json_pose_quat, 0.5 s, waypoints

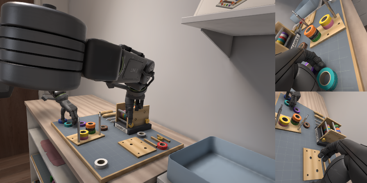R 410 -323 191, 0 0 -100, 62 78 0, 53, tips 12 6 105, 20 72 105, 6 72 105, -8 34 55, -18 33 50. L 378 121 39, 0 0 -100, -45 89 0, 53, tips 12 -6 104, 20 -72 105, 5 -72 105, -8 -34 55, -17 -33 50. Base. Camera 19 -768 401, 67 71 -20, 73 -68 6
{"right": {"position": [0.410, -0.323, 0.191], "rotation": [0.000, 0.328, 0.945, -0.001], "gripper": 0.053, "thumb": [0.012, 0.006, 0.105], "index": [0.020, 0.072, 0.105], "middle": [0.006, 0.072, 0.105], "ring": [-0.008, 0.034, 0.055], "little": [-0.018, 0.033, 0.050]}, "left": {"position": [0.378, 0.121, 0.039], "rotation": [0.001, 0.232, -0.973, -0.001], "gripper": 0.053, "thumb": [0.012, -0.006, 0.104], "index": [0.020, -0.072, 0.105], "middle": [0.005, -0.072, 0.105], "ring": [-0.008, -0.034, 0.055], "little": [-0.017, -0.033, 0.050]}, "base": [0.000, 0.000, 0.000]}

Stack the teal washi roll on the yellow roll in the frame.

{"right": {"position": [0.409, -0.323, 0.191], "thumb": [0.013, 0.006, 0.105]}, "left": {"position": [0.378, 0.121, 0.032], "little": [-0.018, -0.033, 0.050]}}
